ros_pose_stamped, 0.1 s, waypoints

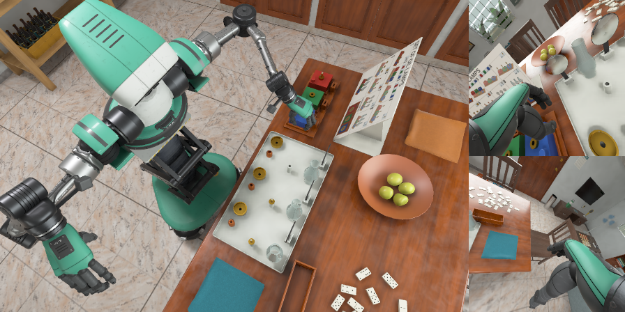R 397 -417 435, 0 0 -100, 94 -34 0, 96, tips 15 -12 123, 21 106 124, 4 106 125, -13 107 122, -28 104 102. L 488 347 127, 3 1 -100, -97 -22 -3, 32, tips 15 -24 124, 24 -70 125, 6 -71 125, -10 -40 66, -22 -39 60. Base. Camera 755 -260 1092, -36 31 -88, 78 62 -10
right_pose: {position: {x: 0.3972, y: -0.4173, z: 0.4352}, orientation: {x: 0.819, y: 0.574, z: -0.002, w: 0.001}}
right_gripper: {position: 0.0960}
right_thumb: {thumb_x: 0.0150, thumb_y: -0.0121, thumb_z: 0.1231}
right_index: {index_x: 0.0211, index_y: 0.1057, index_z: 0.1242}
right_middle: {middle_x: 0.0040, middle_y: 0.1063, middle_z: 0.1253}
right_ring: {ring_x: -0.0125, ring_y: 0.1067, ring_z: 0.1216}
right_little: {little_x: -0.0281, little_y: 0.1044, little_z: 0.1022}
left_pose: {position: {x: 0.4882, y: 0.3473, z: 0.1265}, orientation: {x: -0.781, y: 0.624, z: -0.008, w: 0.015}}
left_gripper: {position: 0.0319}
left_thumb: {thumb_x: 0.0146, thumb_y: -0.0235, thumb_z: 0.1241}
left_index: {index_x: 0.0239, index_y: -0.0702, index_z: 0.1249}
left_middle: {middle_x: 0.0058, middle_y: -0.0706, middle_z: 0.1253}
left_ring: {ring_x: -0.0096, ring_y: -0.0401, ring_z: 0.0663}
left_little: {little_x: -0.0215, little_y: -0.0387, little_z: 0.0599}
base: {forward: 0.0000, left: 0.0000, turn_left: 0.000}

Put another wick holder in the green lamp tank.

right_pose: {position: {x: 0.3975, y: -0.4173, z: 0.4347}, orientation: {x: 0.818, y: 0.575, z: -0.002, w: 0.001}}
right_thumb: {thumb_x: 0.0149, thumb_y: -0.0120, thumb_z: 0.1231}
right_index: {index_x: 0.0211, index_y: 0.1056, index_z: 0.1243}
right_ring: {ring_x: -0.0126, ring_y: 0.1067, ring_z: 0.1216}
left_pose: {position: {x: 0.5037, y: 0.2927, z: 0.1271}, orientation: {x: -0.770, y: 0.638, z: -0.006, w: 0.013}}
left_gripper: {position: 0.0314}
left_thumb: {thumb_x: 0.0147, thumb_y: -0.0244, thumb_z: 0.1241}
left_index: {index_x: 0.0238, index_y: -0.0702, index_z: 0.1249}
left_middle: {middle_x: 0.0058, middle_y: -0.0707, middle_z: 0.1250}
left_ring: {ring_x: -0.0096, ring_y: -0.0400, ring_z: 0.0659}
left_little: {little_x: -0.0213, little_y: -0.0391, little_z: 0.0593}
base: {forward: -0.0001, left: -0.0002, turn_left: -0.001}
